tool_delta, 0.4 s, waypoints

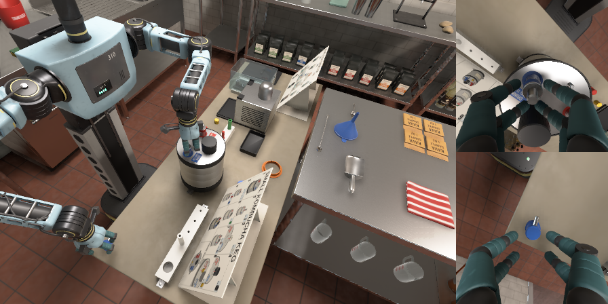R -379 843 242, 0 100 1, 100 0 6, 42, tips 19 -29 131, 19 29 131, -19 29 131, -19 -29 131. L -96 664 552, 0 100 0, -27 0 96, 33, tips 19 25 131, 19 -24 131, -19 -11 127, -19 12 128. Base. Camera 1682, 5 78 63, 100 -7 0

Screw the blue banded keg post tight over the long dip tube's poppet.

R500500500500500500501t500500500i500500500m500500500r500500500 L512501500500500384504t500502500i500498500m500486504r500513503 B500500500
